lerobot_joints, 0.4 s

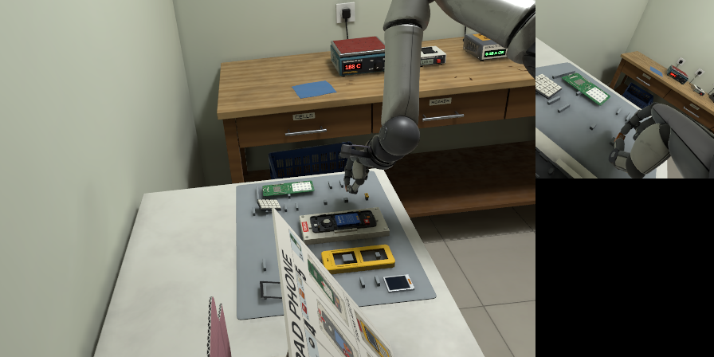R joints 137 54 1 132 51 74 7, 367 -351 861, 35 -7 -93, -18 -98 0, 4, tips 15 27 91, 15 49 92, 6 37 53, -8 35 47. Torso joints 779. Base. Camera 696 491 1418, -16 -85 -50, -97 24 -9
{"j1.pos": 137.0, "j2.pos": 53.6, "j3.pos": 1.4, "j4.pos": 131.8, "j5.pos": 50.6, "j6.pos": 73.7, "j7.pos": 6.6, "grip.pos": 5, "thumb_x.pos": 14.6, "thumb_y.pos": 26.8, "thumb_z.pos": 90.5, "index_x.pos": 15.1, "index_y.pos": 49.0, "index_z.pos": 92.1, "middle_x.pos": 5.6, "middle_y.pos": 37.4, "middle_z.pos": 53.1, "ring_x.pos": -8.5, "ring_y.pos": 34.8, "ring_z.pos": 47.4, "t1.pos": 779.1, "forward.pos": 0.0, "left.pos": 0.0, "turn_left.pos": 0.0}

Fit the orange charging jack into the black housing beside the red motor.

{"j1.pos": 127.2, "j2.pos": 46.4, "j3.pos": 14.9, "j4.pos": 136.1, "j5.pos": 57.4, "j6.pos": 80.5, "j7.pos": 16.6, "grip.pos": 0, "thumb_x.pos": 14.6, "thumb_y.pos": 32.4, "thumb_z.pos": 87.6, "index_x.pos": 15.6, "index_y.pos": 43.8, "index_z.pos": 89.6, "middle_x.pos": 5.6, "middle_y.pos": 37.5, "middle_z.pos": 53.1, "ring_x.pos": -8.5, "ring_y.pos": 35.8, "ring_z.pos": 46.5, "t1.pos": 779.1, "forward.pos": -0.1, "left.pos": 0.1, "turn_left.pos": 0.0}
